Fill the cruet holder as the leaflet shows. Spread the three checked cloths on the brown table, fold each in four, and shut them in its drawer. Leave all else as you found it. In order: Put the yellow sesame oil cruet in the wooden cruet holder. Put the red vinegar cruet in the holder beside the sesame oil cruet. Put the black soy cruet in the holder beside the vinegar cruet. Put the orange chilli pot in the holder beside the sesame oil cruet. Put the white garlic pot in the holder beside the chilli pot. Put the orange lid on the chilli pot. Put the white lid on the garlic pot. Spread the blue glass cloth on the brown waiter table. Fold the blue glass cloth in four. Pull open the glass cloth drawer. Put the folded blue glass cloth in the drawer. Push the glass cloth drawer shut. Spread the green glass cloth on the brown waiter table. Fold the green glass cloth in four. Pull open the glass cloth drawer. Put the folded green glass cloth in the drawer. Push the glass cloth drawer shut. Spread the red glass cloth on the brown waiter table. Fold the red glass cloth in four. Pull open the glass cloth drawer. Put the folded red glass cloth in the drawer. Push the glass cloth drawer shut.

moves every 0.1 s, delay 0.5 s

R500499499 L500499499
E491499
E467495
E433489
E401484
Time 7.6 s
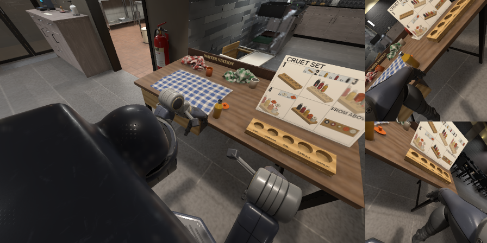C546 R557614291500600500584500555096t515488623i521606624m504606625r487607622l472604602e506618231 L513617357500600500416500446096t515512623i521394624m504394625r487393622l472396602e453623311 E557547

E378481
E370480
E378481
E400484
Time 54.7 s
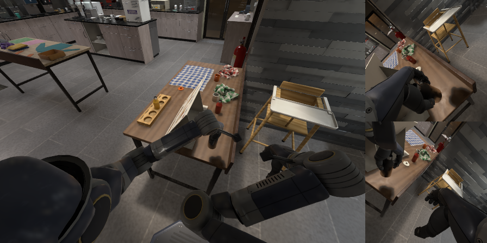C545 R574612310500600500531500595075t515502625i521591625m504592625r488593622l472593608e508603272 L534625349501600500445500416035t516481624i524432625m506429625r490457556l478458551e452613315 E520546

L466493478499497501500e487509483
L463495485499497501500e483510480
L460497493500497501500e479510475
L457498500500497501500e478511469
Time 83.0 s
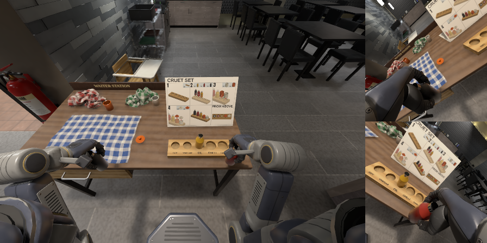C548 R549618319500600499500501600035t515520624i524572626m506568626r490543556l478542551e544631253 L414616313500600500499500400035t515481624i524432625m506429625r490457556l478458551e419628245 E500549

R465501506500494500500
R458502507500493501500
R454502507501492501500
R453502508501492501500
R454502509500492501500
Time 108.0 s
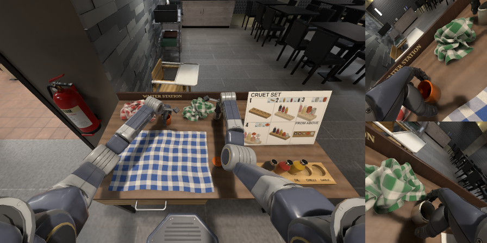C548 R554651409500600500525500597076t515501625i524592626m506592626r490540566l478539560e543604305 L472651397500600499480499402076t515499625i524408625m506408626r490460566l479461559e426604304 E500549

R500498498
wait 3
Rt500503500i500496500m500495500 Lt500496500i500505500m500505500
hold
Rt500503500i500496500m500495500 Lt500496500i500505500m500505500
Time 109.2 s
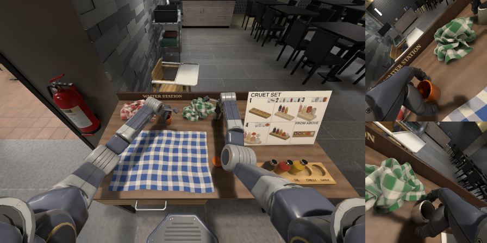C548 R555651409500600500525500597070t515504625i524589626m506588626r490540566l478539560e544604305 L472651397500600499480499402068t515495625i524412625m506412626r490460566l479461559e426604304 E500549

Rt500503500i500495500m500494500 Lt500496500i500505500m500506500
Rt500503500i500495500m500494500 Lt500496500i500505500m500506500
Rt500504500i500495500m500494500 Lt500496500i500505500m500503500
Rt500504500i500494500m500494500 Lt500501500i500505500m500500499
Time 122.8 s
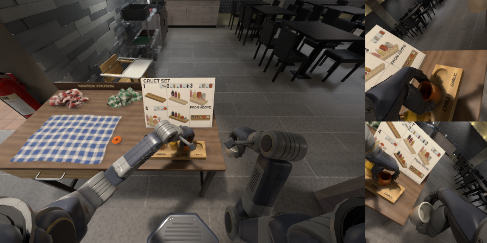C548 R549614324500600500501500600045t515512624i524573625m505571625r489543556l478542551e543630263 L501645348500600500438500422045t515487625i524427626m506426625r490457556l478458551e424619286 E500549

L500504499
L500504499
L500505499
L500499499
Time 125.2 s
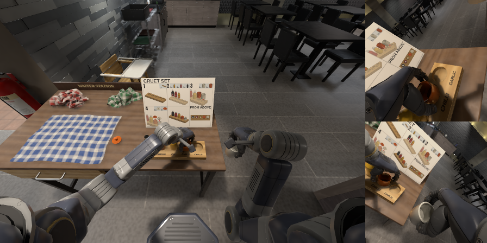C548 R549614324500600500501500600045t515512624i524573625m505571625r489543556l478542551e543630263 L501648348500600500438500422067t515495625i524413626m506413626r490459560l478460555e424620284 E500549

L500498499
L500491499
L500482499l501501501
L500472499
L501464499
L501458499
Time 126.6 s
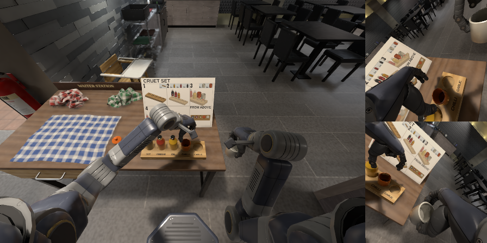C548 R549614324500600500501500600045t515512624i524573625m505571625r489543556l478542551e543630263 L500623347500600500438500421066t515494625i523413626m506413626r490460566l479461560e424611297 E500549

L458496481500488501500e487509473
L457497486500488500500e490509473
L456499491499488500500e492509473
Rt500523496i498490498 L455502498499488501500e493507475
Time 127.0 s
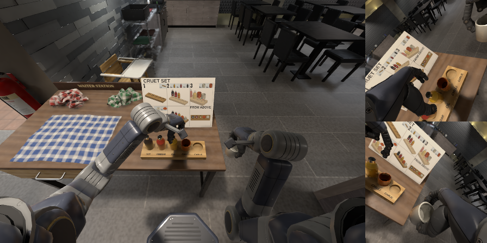C548 R549614324500600500501500600045t515512624i524573625m505571625r489543556l478542551e543630263 L487616340501600501451501413066t515494625i523413626m506413626r490460566l479461560e419614291 E500549

L454503503499489501500e494506478
L454503505500489501500e495505480
L456503506500489500500
L461502505500490500500
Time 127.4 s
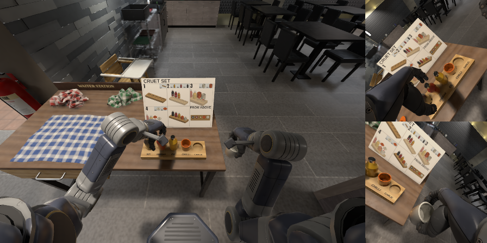C548 R549614324500600500501500600045t515512624i524573625m505571625r489543556l478542551e543630263 L468614333501600500467501406066t515494625i523413626m506413626r490460566l479461560e414619279 E500549

L469501504500492501500
L479501503500495501500
L487501501500497500500
hold
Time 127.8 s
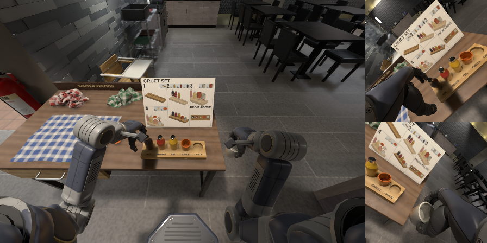C548 R549614324500600500501500600045t515512624i524573625m505571625r489543556l478542551e543630263 L448615334500600500484500401066t515494625i523413626m506413626r490460566l479461560e411622268 E500549

hold
L501499499
hold
hold
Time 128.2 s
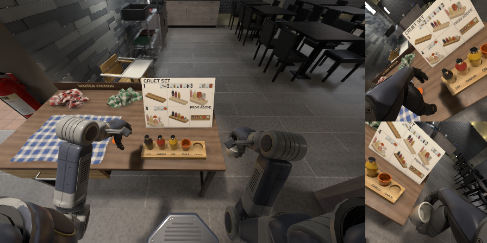C548 R549614324500600500501500600045t515512624i524573625m505571625r489543556l478542551e543630263 L433616336500600499496499400066t515494625i523413626m506413626r490460566l479461560e410622264 E500549

L501499499
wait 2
R495502503t499524496m501486494 L501500499
R490505508500499500500
R483508513500498500500
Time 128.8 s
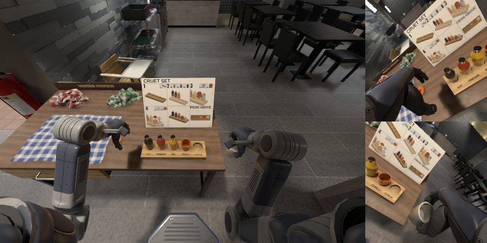C548 R549614324500600500501500600045t515512624i524573625m505571625r489543556l478542551e543630263 L432616336500600499497499400066t515494625i523413626m506413626r490460566l479461560e410622263 E500549

R476511519500497500500
R472513523500497500500
R469514525501497500500
R468515526501497500500
R468516526500497500500
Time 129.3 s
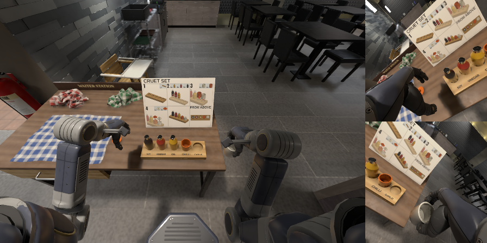C548 R547615325500600500501500600045t515512624i524573625m506571625r489543556l478542551e543630262 L432616336500600499497499400066t515494625i523413626m506413626r490460566l479461560e410622264 E500549

R471520523500497500500
R475524518t501523496m499486495
R482527511501499501500
R489527505
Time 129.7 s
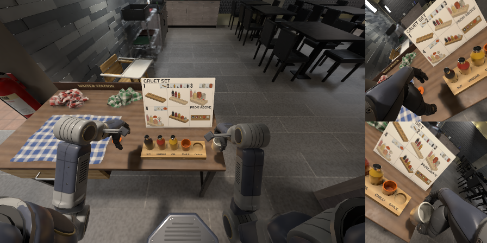C548 R537620334500600500497500600045t514512624i524573625m507571625r489543556l478542551e542630263 L432616336500600499497499400066t515494625i523413626m506413626r490460566l479461560e410622263 E500549

R494521501
R497513500
R499505500
R500501499t502524496
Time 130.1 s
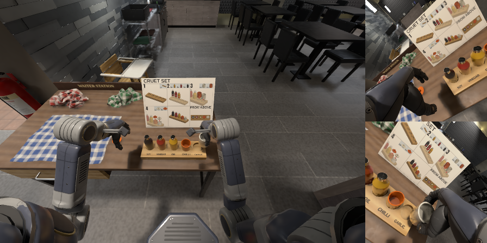C548 R522630346501600499493501600045t514511624i524572625m507571625r489543556l478542551e540629264 L432616336500600499497499400066t515494625i523413626m506413626r490460566l479461560e410622263 E500549

hold
hold
hold
hold
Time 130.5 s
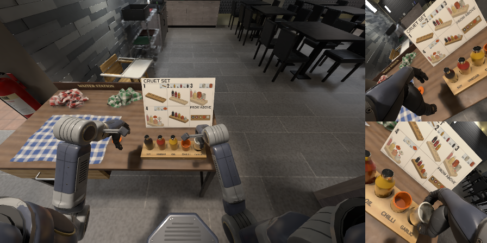C548 R518640348500600500492500600045t514511624i524572625m506571625r489543556l478542551e541630260 L432616336500600499497499400066t515494625i523413626m506413626r490460566l479461560e410622263 E500549

R501501499
R500502499
R500503499
R500504499
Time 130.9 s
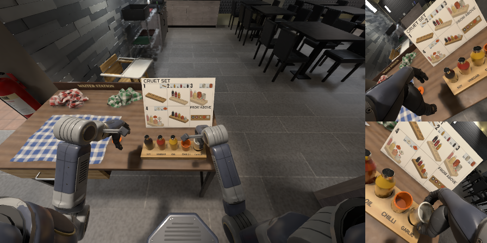C548 R518640348500600500492500600045t515511624i524572625m506571625r489543556l478542551e542630260 L432616336500600499497499400066t515494625i523413626m506413626r490460566l479461560e410622263 E500549

R500505499
R500505499
R501505499
R501505499
R501505499
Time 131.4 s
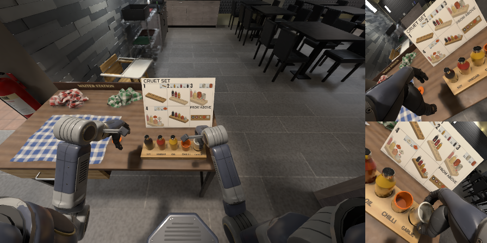C548 R518641348500600500492500600045t515511624i524572625m506571625r489543556l478542551e542630259 L432616336500600499497499400066t515494625i523413626m506413626r490460566l479461560e410622263 E500549

R500505499
R500506498
R501505498
R501505499
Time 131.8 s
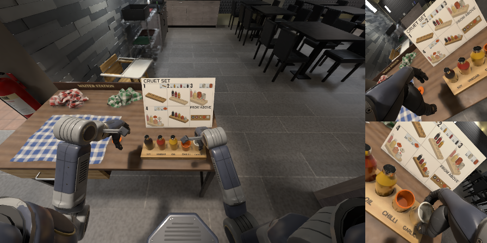C548 R518644348500600500492500600045t515511624i524572625m506571625r489543556l478542551e543631258 L432616336500600499497499400066t515494625i523413626m506413626r490460566l479461560e410622263 E500549

R501505499
R500504498
R500504498
R501499499
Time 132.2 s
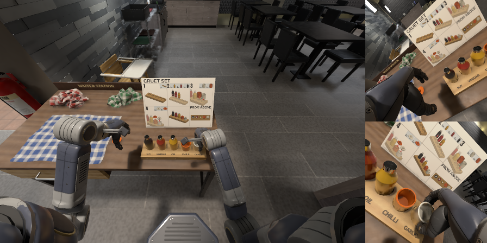C548 R518646348500600500492500600045t515511624i524572625m506571625r489543556l478542551e543631257 L432616336500600499497499400066t515494625i523413626m506413626r490460566l479461560e410622263 E500549

hold
hold
hold
hold
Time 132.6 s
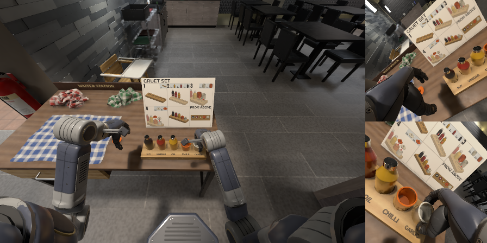C548 R518648348500600500492500600045t515512624i524573625m506571625r489543556l478542551e544631256 L432616336500600499497499400066t515494625i523413626m506413626r490460566l479461560e410622263 E500549

hold
R500500498t501514499i499494500m500492498
Rt500502500i500499500m500498500
R500500498500500499500t500499500i500501500m500501500
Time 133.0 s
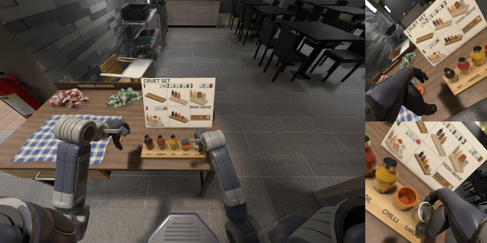C548 R518648348500600500492500600045t515512624i524573625m506571625r489543556l478542551e543631256 L432616336500600499497499400066t515494625i523413626m506413626r490460566l479461560e410622263 E500549

Rt500498500i500502500m500502500
Rt500497500i500503500m500503500
Rt500494500i500508500m500508500r500499501l500499501
Rt500493500i500513500m500516500r500499502
R501499500t500497500i500510500m500512500r500498506l501498505
Rm500506500r500499504l501499504
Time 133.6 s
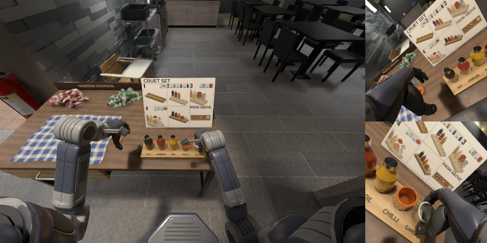C548 R518648348500600500492500600049t515510624i524575626m506573625r489543556l478542551e543631256 L432616336500600499497499400066t515494625i523413626m506413626r490460566l479461560e410622263 E500549

Rt500502500r500499507l501499506
hold
Rr500499503l501499503
Rr500500502
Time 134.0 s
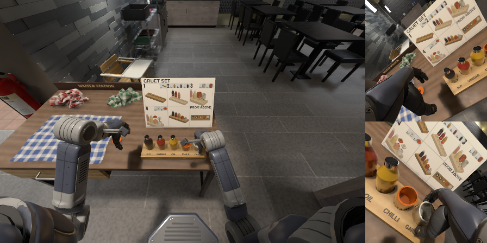C548 R518648348501600500492500600067t515504624i524586626m506586625r490542557l478541552e544631256 L432616336500600499497499400066t515494625i523413626m506413626r490460566l479461560e410622263 E500549

Rl500500501
hold
R500497499 L499500500t500495500i500505500m500507500
R500491499 L496503503t500490500i500510500m500512500
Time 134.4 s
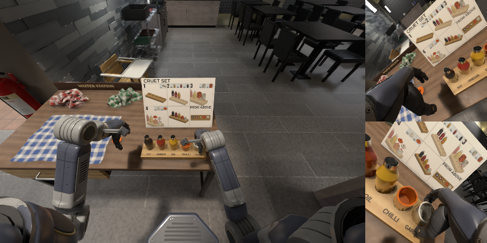C548 R518648348501600500492500600068t515505624i524588626m506589625r490540564l479539558e543631256 L432616336500600499497499400066t515494625i523413626m506413626r490460566l479461560e410622263 E500549

R501483499 L492507506500499500500t500490500i500510500m500511500
R501473499 L487512510500497500500t500492500i500505500
R503467497 L482515514500497500500t500497500i500504500
R508467493500501500500 L479517517501497500500t500501500i500502500
R515470487 L478519519501497501500t500496499i500504499m500503499
R524476481500502500500 L478520519501497501500t500498500i500501500m500500499
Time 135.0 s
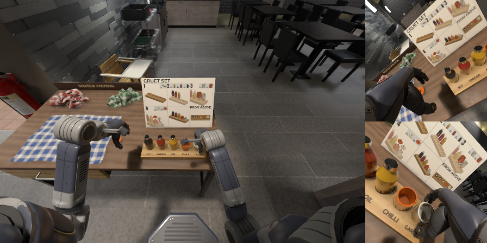C548 R518647348501600500492500600068t515505624i524588626m506589625r490540566l478539560e543631257 L432617337500600499497499400060t515491625i523416626m506417626r490460566l479461560e410623263 E500549

R530481477500503500500 L478519518501496500500m500499500
R533483474499503500500 L477519518500496500500
R533484473499502501500 L477519519500497501500
R533485474500502500500 L478519519501497501500
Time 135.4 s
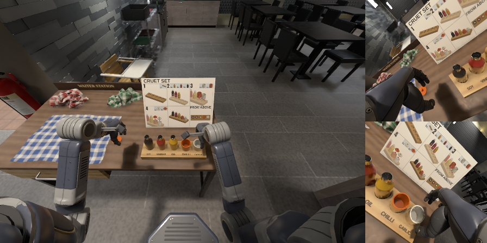C548 R519633347500600500493500600068t515505624i524588626m506589625r490540566l478539560e541630262 L424624343501600499501499400042t515483625i523425626m506425626r490460566l479461560e412623261 E500549

R532486475500503500500 L479518517501497500500e493496504
R528487478499503500500 L482515515501497500500e493495504
R522490482 L485512512501497501500
R515493488 L490508508
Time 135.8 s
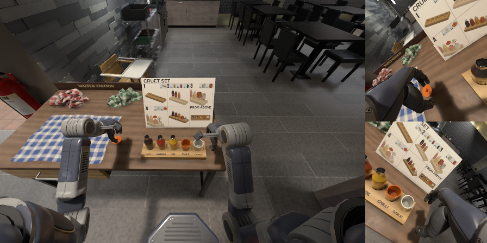C548 R531624337500600500497500600068t515505624i524588626m506589625r490540566l478539560e542630261 L414633352501600499507499400040t515481625i523426626m506425625r490460566l479461560e411623262 E500549

R509496492500501500500 L494504504
L498501501
hold
hold
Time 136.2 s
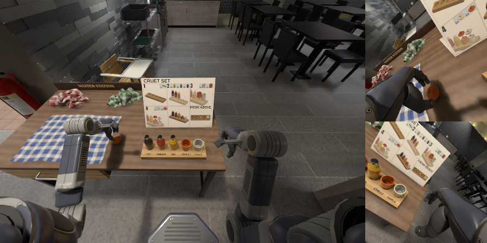C548 R544618327500600500500500600068t515505624i524588626m506589625r490540566l478539560e544631259 L404641360500600499511499401040t515481625i523426626m506425625r490460566l479461560e408621264 E500549

L501500499
L500502500
L500504500
R501499499 L500505499
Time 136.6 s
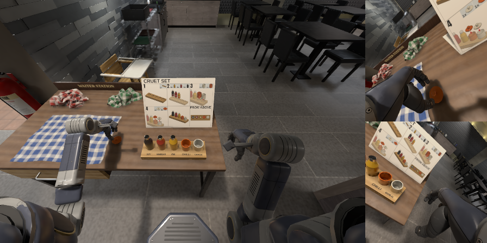C548 R549616323500600500502500600068t515505624i524588626m506589625r490540566l478539560e544631259 L401644363500600500512500401040t515481625i523426626m506425625r490460566l479461560e407621265 E500549

L501505499
L500505499500499500500
L500505500
L501504500
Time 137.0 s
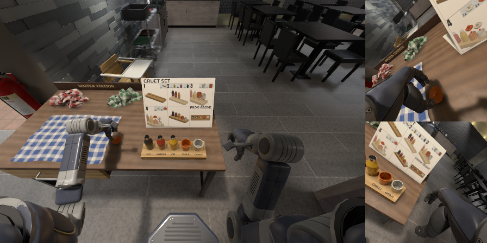C548 R549616323500600500502500600068t515505624i524588626m506589625r490540566l478539560e544631259 L401645363500600500512500401040t515481625i523426626m506425625r490460566l479461560e408621265 E500549

L501504499
L500505499
L500505499
L500504499
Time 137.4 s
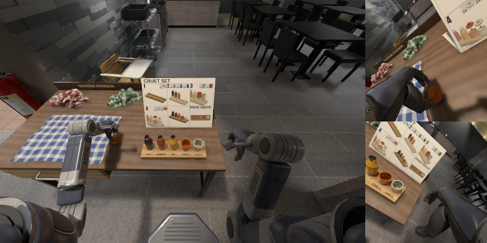C548 R549616323500600500502500600068t515505624i524588626m506589625r490540566l478539560e544630260 L401647363500600500513500401040t515481625i523426626m506425625r490460566l479461560e409621264 E500549

L500505499
L500505499
L501505499
L501505499
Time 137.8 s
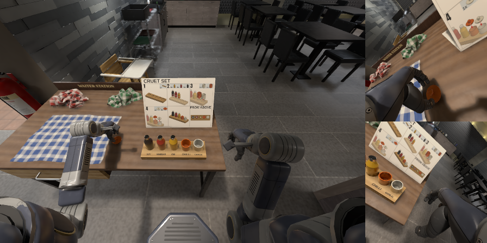C548 R549616323500600500502500600068t515505624i524588626m506589625r490540566l478539560e544630260 L401650363500600500513500401040t515481625i523426626m506425625r490460566l479461560e409622264 E500549

L501504500
L500504500
L500503499
hold
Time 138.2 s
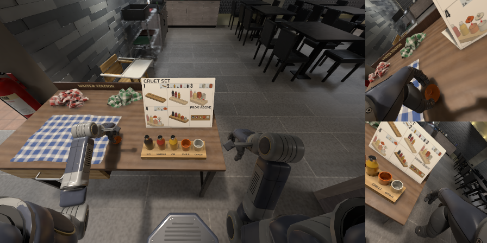C548 R549616323500600500502500600068t515505624i524588626m506589625r490540566l478539560e544630260 L401652363500600500513500401040t515481625i523426626m506425625r490460566l479461560e410622263 E500549

hold
Lt500496500i500504500m500503500
Lt500494500i500506500m500505500
Lt500494500i500507500m500505500
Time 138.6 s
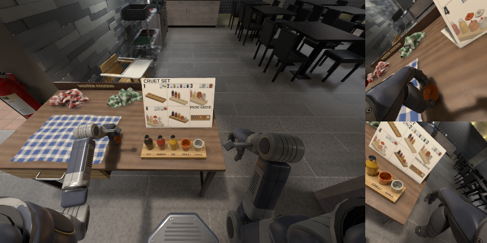C548 R549616323500600500502500600068t515505624i524588626m506589625r490540566l478539560e544630260 L401654364500600500513500401040t515481625i523426626m506425625r490460566l479461560e411623263 E500549

Lt500494500i500507500m500505500
Lt500495500i500507500m500505500
Lt500495500i500507500m500505500
Lt500495500i500507500m500505500
Lt500494500i500507500m500505500
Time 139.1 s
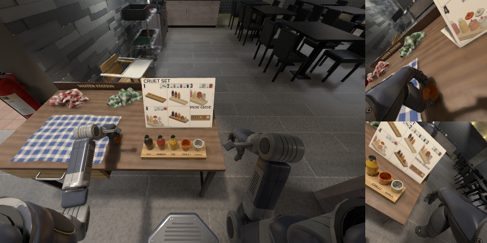C548 R549616323500600500502500600068t515505624i524588626m506589625r490540566l478539560e544630260 L401655364500600500513500401034t515478625i523430626m506428625r490460566l479461560e411623263 E500549

Lt500494500i500507500m500505500
Lt500499499i500502499m500505500
Lt500496498i500505498m500501499
Lt501490497i499506498m500503498r500500499l500500499
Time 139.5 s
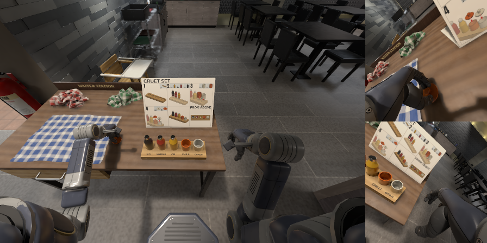C548 R549616323500600500502500600068t515505624i524588626m506589625r490540566l478539560e544630260 L401655364500600500513500401021t515472625i523437626m506434625r490460566l479461560e411623263 E500549

Lt502484496i498508498m500505498r500500497l500500497
Lt502483495i498508497m500507497l501500497
Lr500500497
Lm500508496r500500497l501499497
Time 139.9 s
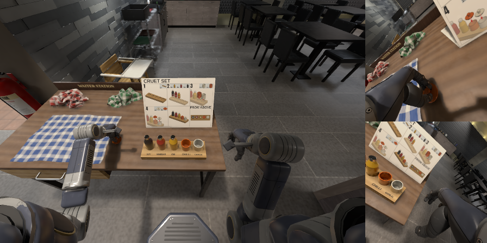C548 R549616323500600500502500600068t515505624i524588626m506589625r490540566l478539560e544630260 L401655364500600500513500401011t515468625i524444627m506440626r490460566l479461560e411623263 E500549

hold
Lr500500497l500500498
Lr500500497l500500498
hold
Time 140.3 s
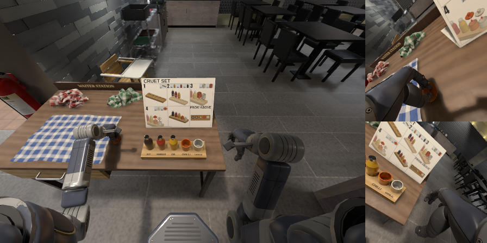C548 R549616323500600500502500600068t515505624i524588626m506589625r490540566l478539560e544630260 L401655364500600500513500401007t515465624i524446626m506439626r490460563l479461557e411623263 E500549

L501493499
L501485499r499499499l500499499
L501475499
L501465499
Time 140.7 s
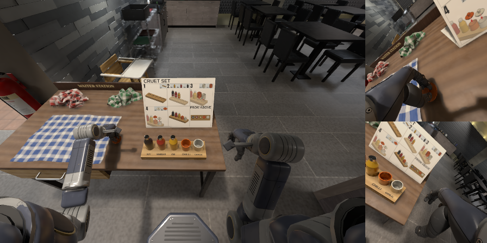C548 R549616323500600500502500600068t515505624i524588626m506589625r490540566l478539560e544630260 L401655364500600500513500401006t515465624i524447625m507440625r491460560l479460554e411623263 E500549

L500457499i498506498r500499499l500499499e482488511
L501453499e480484514
L504454497e483485514
L510458495r500498499
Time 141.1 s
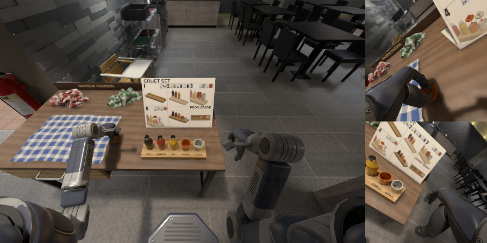C548 R549616323500600500502500600068t515505624i524588626m506589625r490540566l478539560e544630260 L401652363500600500513500401006t515465624i524447625m507440625r490460558l479460552e410622263 E500549

R501500499 L518468490500502499500
L526477486500505499500
L535485481500506500500
L541491478500507500500
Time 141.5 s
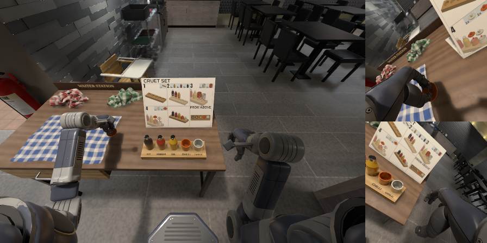C548 R549616323500600500502500600068t515505624i524588626m506589625r490540566l478539560e544630260 L401634363500600500513500401006t515465624i524447626m507440625r490459557l478459551e404618268 E500549

L543494477500507500500e508507496
L544495477500507500500e508506497
L544495476500507500500e509506499
L544495476499507500500
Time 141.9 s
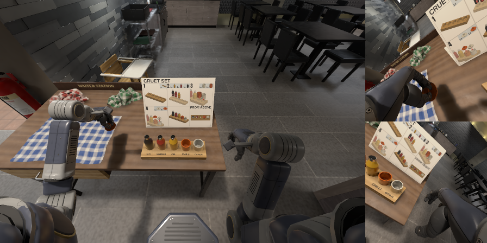C548 R549616323500600500502500600068t515505624i524588626m506589625r490540566l478539560e544630260 L408620360500600500510500400006t515465624i524447626m507440625r490457556l478458551e401614271 E500549

L544495476499506499500
L543495477500506499500
L544496480500507500500
L545497485500507500500
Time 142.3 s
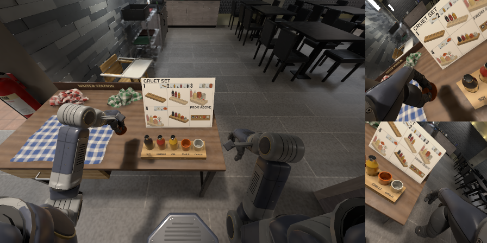C548 R549616323500600500502500600068t515505624i524588626m506589625r490540566l478539560e544630260 L426617350500600501499501400006t515465624i524447626m507440625r490457556l478458551e405618270 E500549

L546498492500508500500e506494522
L546499499500509500500e506491526
L546501505500509500500e510490529
L547501509500509499500e514489530
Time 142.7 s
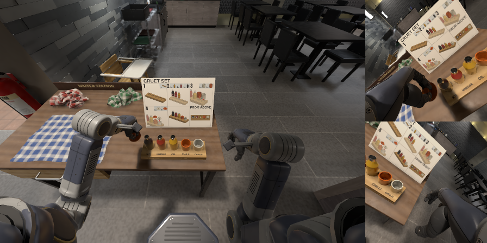C548 R549616323500600500502500600068t515505624i524588626m506589625r490540566l478539560e544630260 L445615339500600501489501401006t515465624i524447626m507440625r490457556l478458551e410620271 E500549

L548501511500509499500t503485495m499509496e516488530
L548502512500509500500e519487528
L546503512500509500500e520488524
L544504511500508499500e519490520
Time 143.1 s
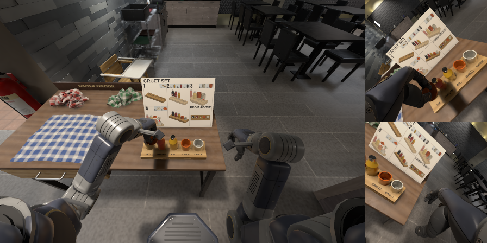C548 R549616323500600500502500600068t515505624i524588626m506589625r490540566l478539560e544630260 L466614336500600501477501403006t515465624i524447626m507440625r490457556l478458551e413618280 E500549

L534513510501506499500
L522524509501504499500
L510530507
L501532505500501500500
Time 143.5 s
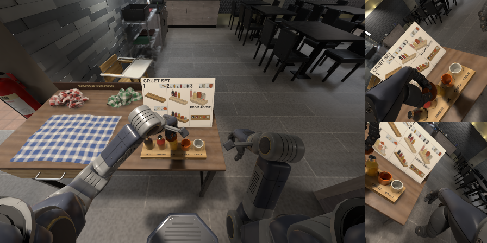C548 R549616323500600500502500600068t515505624i524588626m506589625r490540566l478539560e544630260 L487615340500600500464500407006t515465624i524447626m506440625r490457556l478458551e421612294 E500549

L497526503
L497517502
L499508500501500499500
L500502499
